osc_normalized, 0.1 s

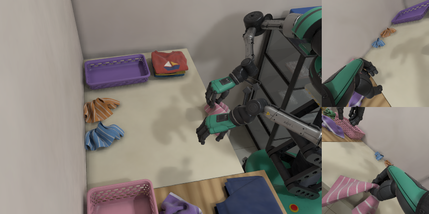R 507 -134 840, 31 4 -95, 94 13 31, 0, tips 15 35 125, 21 50 125, 4 49 126, -12 47 122, -28 49 110. L 604 109 926, 8 -3 -100, -93 35 -9, 36, tips 15 -22 124, 21 -72 125, 4 -72 125, -13 -73 122, -28 -75 109. Base. Camera 926 780 1772, -15 -70 -69, -98 20 0

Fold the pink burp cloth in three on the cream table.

[0.024, -0.003, 0.046, -0.006, 0.057, 0.006, 1.00, 0.000, -0.010, 0.004, 0.000, 0.000, 0.000, 0.000, 0.000, 0.000, 0.000, 0.000, 0.000, 0.000, 0.000, 0.000, 0.000, 0.000, 0.000, 0.000, 0.000, 0.000, 0.27, 0.000, 0.000, 0.000, 0.000, 0.000, 0.000, 0.000, 0.000, 0.000, 0.000, 0.000, 0.000, 0.000, 0.000, 0.000, 0.000, 0.000, 0.000]
